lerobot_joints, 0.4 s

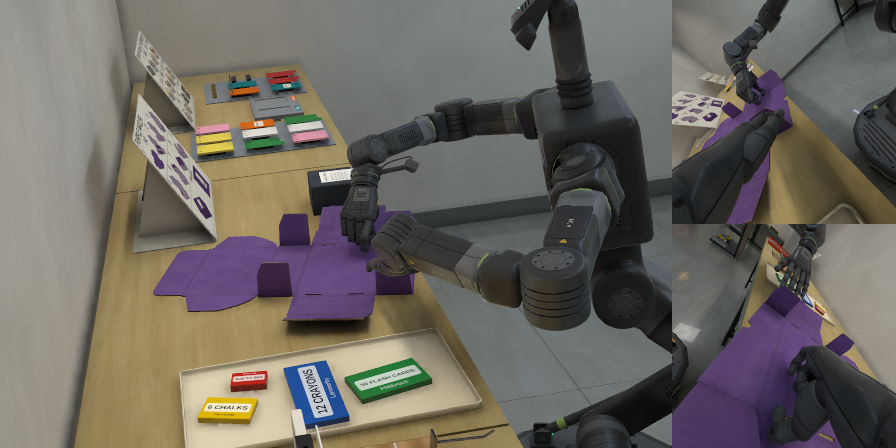R joints 80 47 -77 102 104 -54 -40, 476 -88 803, 2 13 -99, 9 99 13, 30, tips 16 16 107, 16 78 107, 6 43 74, -10 41 66, -21 39 59. L joints 76 78 -70 122 113 -56 -47, 383 222 834, 3 -10 -99, -16 98 -10, 29, tips 56 -104 74, 27 -143 97, 4 -153 103, -18 -145 97, -40 -123 85. Torso joints 182. Base. Camera 258 1755 1643, 14 -91 -38, -99 -12 -8
{"right_j1.pos": 80.4, "right_j2.pos": 47.2, "right_j3.pos": -77.2, "right_j4.pos": 102.2, "right_j5.pos": 103.8, "right_j6.pos": -54.2, "right_j7.pos": -39.7, "right_grip.pos": 31, "right_thumb_x.pos": 15.9, "right_thumb_y.pos": 15.7, "right_thumb_z.pos": 106.8, "right_index_x.pos": 16.0, "right_index_y.pos": 77.6, "right_index_z.pos": 107.4, "right_middle_x.pos": 6.1, "right_middle_y.pos": 43.2, "right_middle_z.pos": 74.1, "right_ring_x.pos": -9.6, "right_ring_y.pos": 40.5, "right_ring_z.pos": 66.4, "right_little_x.pos": -21.2, "right_little_y.pos": 39.2, "right_little_z.pos": 59.2, "left_j1.pos": 75.7, "left_j2.pos": 77.7, "left_j3.pos": -70.5, "left_j4.pos": 121.9, "left_j5.pos": 112.6, "left_j6.pos": -56.0, "left_j7.pos": -46.5, "left_grip.pos": 31, "left_thumb_x.pos": 55.7, "left_thumb_y.pos": -103.8, "left_thumb_z.pos": 74.1, "left_index_x.pos": 26.9, "left_index_y.pos": -143.3, "left_index_z.pos": 96.9, "left_middle_x.pos": 4.3, "left_middle_y.pos": -153.1, "left_middle_z.pos": 102.8, "left_ring_x.pos": -17.7, "left_ring_y.pos": -145.1, "left_ring_z.pos": 97.4, "left_little_x.pos": -40.1, "left_little_y.pos": -123.1, "left_little_z.pos": 84.9, "t1.pos": 181.8, "forward.pos": 0.0, "left.pos": 0.0, "turn_left.pos": 0.0}

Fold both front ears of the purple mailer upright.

{"right_j1.pos": 79.7, "right_j2.pos": 47.1, "right_j3.pos": -77.2, "right_j4.pos": 102.0, "right_j5.pos": 104.1, "right_j6.pos": -53.6, "right_j7.pos": -40.4, "right_grip.pos": 31, "right_thumb_x.pos": 16.6, "right_thumb_y.pos": 12.3, "right_thumb_z.pos": 103.9, "right_index_x.pos": 15.9, "right_index_y.pos": 77.3, "right_index_z.pos": 107.4, "right_middle_x.pos": 6.1, "right_middle_y.pos": 43.2, "right_middle_z.pos": 74.2, "right_ring_x.pos": -9.7, "right_ring_y.pos": 40.7, "right_ring_z.pos": 65.7, "right_little_x.pos": -21.4, "right_little_y.pos": 38.6, "right_little_z.pos": 58.7, "left_j1.pos": 72.2, "left_j2.pos": 72.3, "left_j3.pos": -73.0, "left_j4.pos": 123.3, "left_j5.pos": 104.0, "left_j6.pos": -50.5, "left_j7.pos": -40.7, "left_grip.pos": 30, "left_thumb_x.pos": 56.0, "left_thumb_y.pos": -103.5, "left_thumb_z.pos": 74.4, "left_index_x.pos": 26.9, "left_index_y.pos": -143.7, "left_index_z.pos": 96.6, "left_middle_x.pos": 4.3, "left_middle_y.pos": -153.9, "left_middle_z.pos": 101.2, "left_ring_x.pos": -17.7, "left_ring_y.pos": -145.1, "left_ring_z.pos": 97.4, "left_little_x.pos": -40.1, "left_little_y.pos": -123.2, "left_little_z.pos": 84.8, "t1.pos": 181.3, "forward.pos": 0.0, "left.pos": 0.0, "turn_left.pos": 0.0}
